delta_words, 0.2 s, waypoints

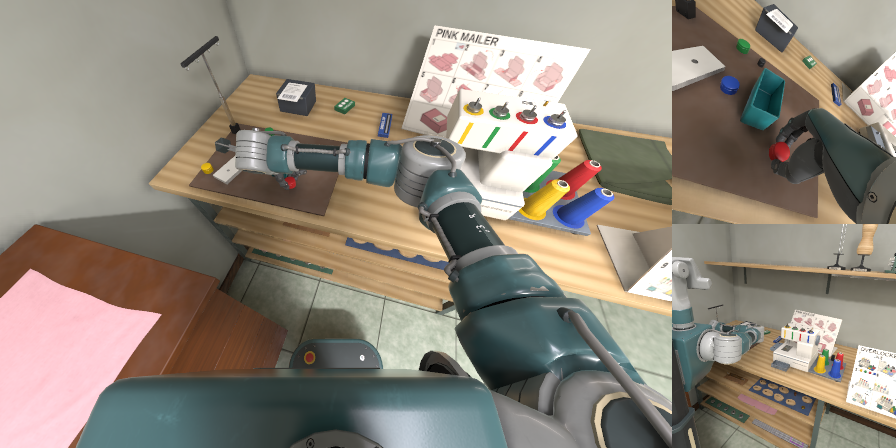R -136 497 448, 0 100 1, 35 -1 94, 24, tips 15 26 125, 24 66 125, 6 66 126, -10 41 59, -21 40 54. Base. Head 0 59. Camera 543, 0 86 51, 100 0 0

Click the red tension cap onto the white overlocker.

R right 28 up 39 near 1 tipaway 0 close 15t501511498i499495499m500496499r500500498l500501499 B500500500
